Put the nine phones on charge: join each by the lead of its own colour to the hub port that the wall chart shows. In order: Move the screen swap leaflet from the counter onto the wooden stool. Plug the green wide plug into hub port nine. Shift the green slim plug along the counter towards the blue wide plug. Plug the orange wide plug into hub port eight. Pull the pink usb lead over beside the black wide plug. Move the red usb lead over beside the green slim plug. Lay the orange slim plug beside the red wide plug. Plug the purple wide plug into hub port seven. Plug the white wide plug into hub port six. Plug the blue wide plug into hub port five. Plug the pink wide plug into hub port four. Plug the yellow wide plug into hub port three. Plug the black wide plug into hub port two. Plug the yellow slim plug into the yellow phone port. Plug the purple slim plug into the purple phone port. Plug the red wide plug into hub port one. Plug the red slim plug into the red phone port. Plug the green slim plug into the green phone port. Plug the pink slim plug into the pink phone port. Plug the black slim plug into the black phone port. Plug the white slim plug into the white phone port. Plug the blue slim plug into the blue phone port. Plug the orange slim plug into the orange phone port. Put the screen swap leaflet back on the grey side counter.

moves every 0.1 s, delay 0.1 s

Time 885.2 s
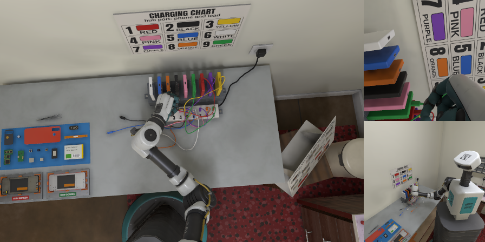C580 R495764314567569527487475596000t516541606i520551607m507545562r490543555l478542550e513763219

Rt501501499i500499500m500500505r500499503l501499503
Ri500499499m500499504l501499503
R496502493498499505500t501498499i500502499m500499504r500500502l501499502
R492505486496498511500t500493500i499508500m500499505r500500503l501498503
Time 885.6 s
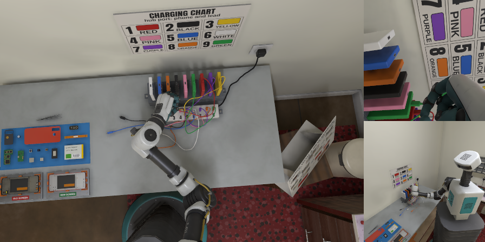C580 R495764314567569527487475596000t517540606i520552608m507544566r490542558l479541553e513763219

R490507480494497517500t500489501i499512501m500500506r500500504l501498504
R487509476492495521500i498510501m499500506r500498506l500499505
R485511474491495523500r500498504
R483514474490495525500t501499500r500499503
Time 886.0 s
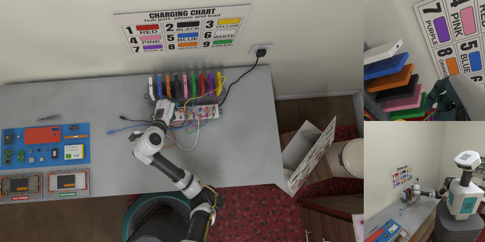C580 R489768305544587523487481597009t517530606i519564608m506543574r490541564l479539558e525760217

R481516475490495526500i499500500l500500501
R479518476490494526500t500501500
R478520477489494526500
R479520478489495526500
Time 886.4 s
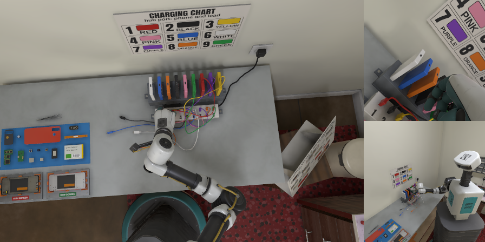C580 R481774296513598514486488598009t518530606i518564608m506543575r490540566l479539559e541751217

R481521480490495524500
R484523483491495522500
R487526485492496520500
R489527487493497519500
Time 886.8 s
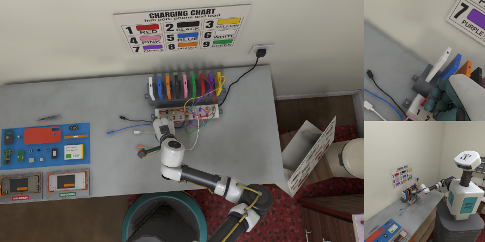C580 R472783286478598499481496598009t517530606i518564608m506543575r490540566l479539560e557732220

R491524489495497517500
R493519491496497513500
R496511495
R498505499499500502500
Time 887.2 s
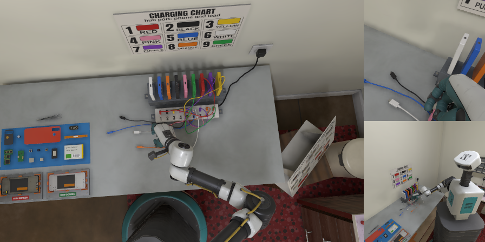C580 R468792281456589490477500597009t517530606i518564608m506543575r490540566l479539560e558736214

hold
hold
R507503505500498500500t500501500
R515506510501496500500
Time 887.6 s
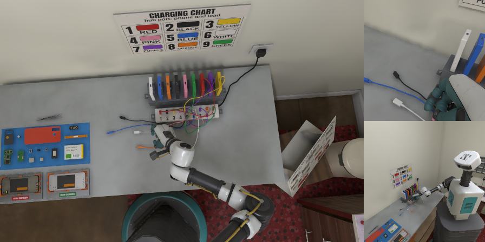C580 R467793281454588489477500597009t517530606i518564608m506543575r490540566l479539560e558737213

R520508513500495500500
R520507513500495500500
R519506513500496500500
R516506511501497500500
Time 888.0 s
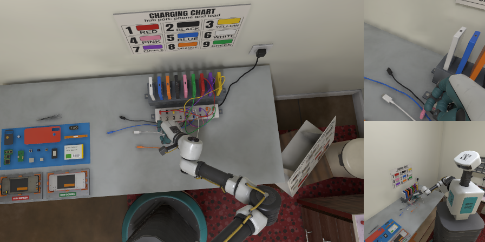C580 R475796286455588486471500596008t517531606i518564608m506543575r490540566l479539560e561725220

R509504507
R502502502500499499500
hold
Ri500499500
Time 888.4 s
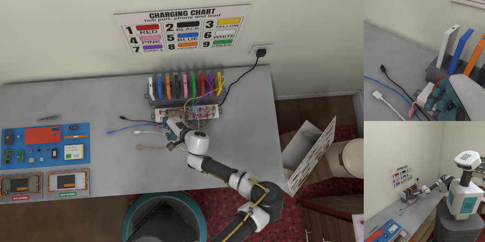C580 R480797289456588485468500595008t517531606i518564608m506543575r490540566l479539560e562720223

Rt500498500i500501500
R497500499502501496500
R493498499505502490500
R489497499507503484500
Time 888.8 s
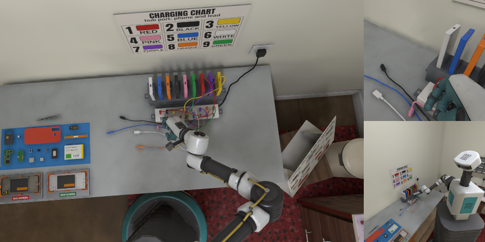C580 R479797289459590487468499595010t517530606i518565608m506543575r490540566l479539560e561723221

R487496499509504480500
R486495499510504479500
R485495499510504478500
R485496498510505478500
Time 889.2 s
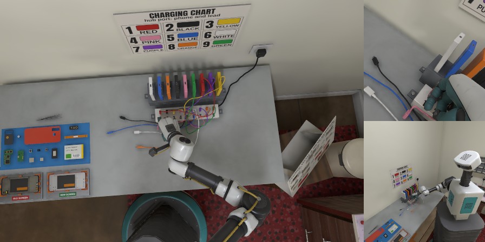C580 R476795289486599501473495596010t517529606i518565608m506543575r490540566l479539560e547751210

R485498499510505477500
R485501500510505475500
R485504501511505474500
R484507501512506472500
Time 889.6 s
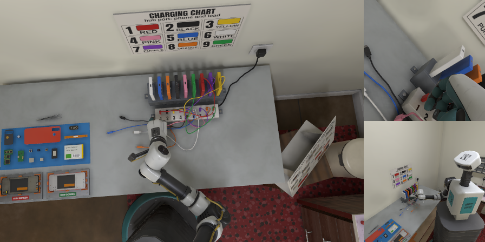C580 R471794290515598513477491597010t517529606i518565608m506543575r490540566l479539560e521768201

R484509502513506470500
R483510503513506470500
R484510504513505471500
R487509503512504475500
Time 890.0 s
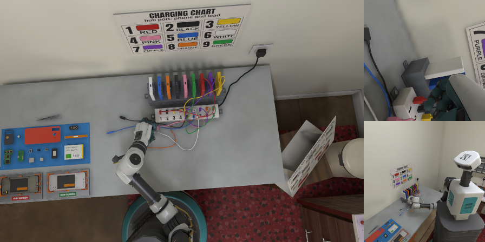C580 R466796291554580525480483597010t517529606i518565608m506543575r490540566l479539560e492774193

R491508502509503481500
R496510502506502487500
R502514502504501492500
R506518501503501495500
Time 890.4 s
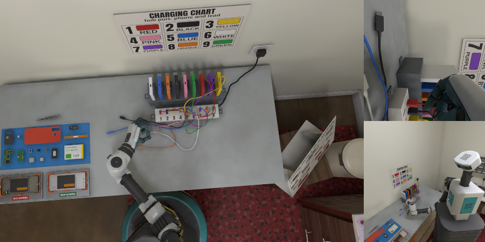C580 R463799293576557530479477595010t517529606i518565608m506543575r490540566l479539560e482773194

R506518501502501496500
R504513501501500497500
R502506500501500499500
hold
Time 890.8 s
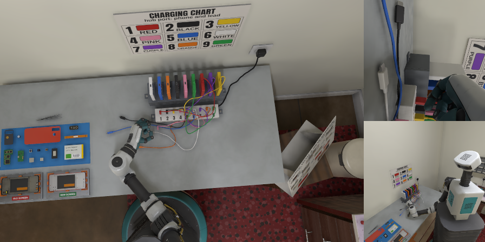C580 R465805294580551531479476595010t517529606i518565608m506543575r490540566l479539560e483772196

hold
hold
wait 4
R504504500499499504500
R509507500498498507500
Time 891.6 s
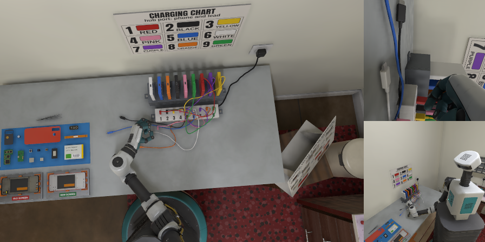C580 R466805294580551531479475595010t517529606i518565608m506543575r490540566l479539560e483772196

R511509500498498508500
R509508500498498508500
R508507501
R506505500
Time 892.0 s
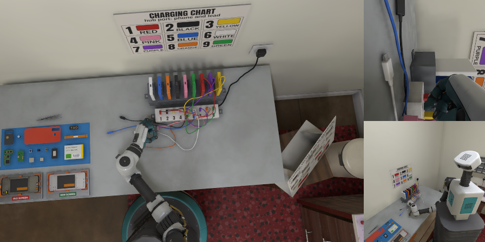C580 R470809294573561532479476595010t517529606i518565608m506543575r490540566l479539560e489773194

R505505499500500500500
R505505499
R505504500
R504502500
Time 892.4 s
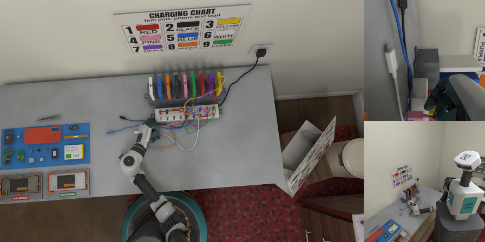C580 R472811294572562532479476595010t517529606i518565608m506543575r490540566l479539560e491774194

R502501499
hold
hold
hold
